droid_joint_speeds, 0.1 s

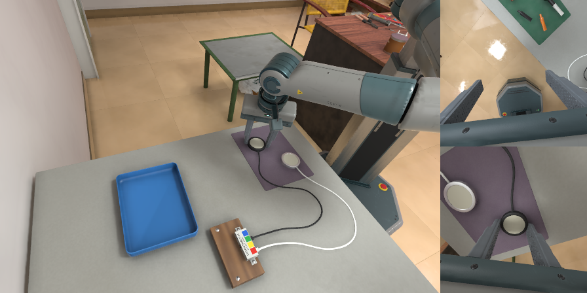R joints 86 -5 104 115 89 74 67, 363 -556 17, -20 -2 -98, 8 -100 0, 54. L joints 109 6 -92 66 107 -98 61, 672 -22 313, 0 0 -100, 0 -100 0, 128. Torso joints 663. Camera 900 -586 542, -67 -10 -74, -24 97 9

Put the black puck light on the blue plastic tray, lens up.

[0.14, 0.01, -0.15, -0.09, -0.22, 0.07, -0.06, 0.63, -0.02, 0.01, -0.01, 0.03, -0.01, 0.02, 0.02, 0.00, 0.017]
